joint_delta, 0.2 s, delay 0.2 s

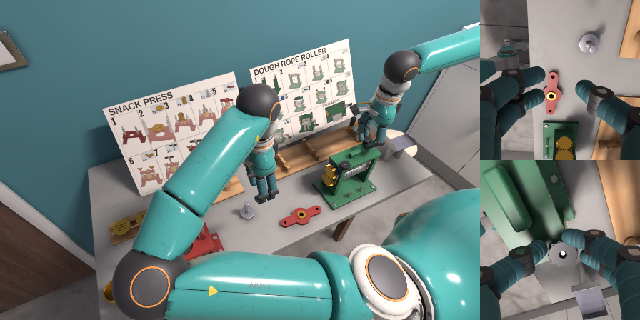R joints 142 66 -92 119 116 -81 99, 411 -100 164, 1 1 -100, 94 -33 1, 21, tips 0 -20 145, 12 10 144, -12 26 147. L joints 124 99 -65 126 -59 103 60, 365 284 221, -1 0 -100, 100 0 -1, 28, tips 0 23 145, 12 -22 147, -12 -22 147. Torso joints 371. Base. Camera 54 446 726, 61 -24 -75, -41 -91 -5

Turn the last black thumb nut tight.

R449508565505482461043513t500496501i500517502m500497500 L500501500500500500499501t500501500i500500500m500499500 B500500500
